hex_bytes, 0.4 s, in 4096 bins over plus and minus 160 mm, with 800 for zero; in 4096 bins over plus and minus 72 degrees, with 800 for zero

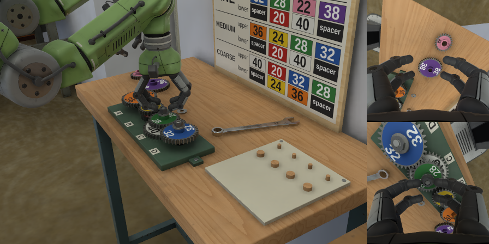R -72 403 834, 0 100 0, -100 0 9, 22, tips 18 -19 130, 18 19 130, -18 18 131, -18 -18 130. L -185 360 1155, 0 100 0, 65 0 76, 55, tips 18 35 135, 18 -36 135, -18 -35 135, -18 35 135. Base. Camera 466, -3 47 88, 100 7 0

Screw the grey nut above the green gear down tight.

85A8AC7FF8007FF255D41800800800800800800800800800800800800800800800800800800904800800800800800800800800800800800800800800800
